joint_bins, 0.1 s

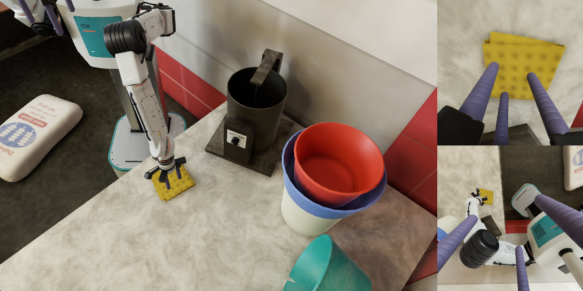R joints 155 14 71 75 99 137 -172, 433 8 725, 0 0 -100, 0 -100 0, 116. L joints 119 -9 -11 100 45 -24 -67, 580 271 53, 3 1 -100, -64 -77 -3, 60. Torso joints 719. Camera 1235 489 1221, -58 -1 -81, -1 100 0

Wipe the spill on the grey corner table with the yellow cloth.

128 128 128 128 128 128 128 255 123 130 124 115 121 121 125 188 128
